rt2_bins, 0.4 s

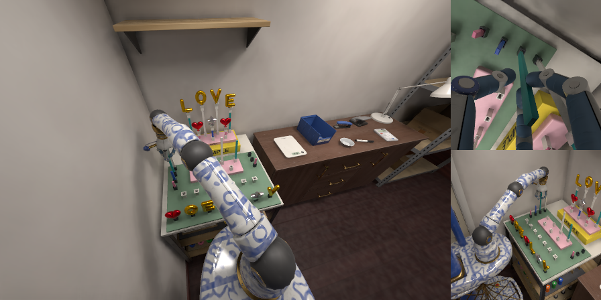R 644 303 197, 3 11 -99, 100 -2 3, 15, tips 0 -23 146, 11 3 142, -11 3 142. Base. Head -14 45. Camera 19 131 813, 68 -17 -71, -24 -97 0

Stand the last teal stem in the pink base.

0 128 122 136 128 127 129 255 128 128 128 128 128 128 128 128 128 128 128 128 128 128
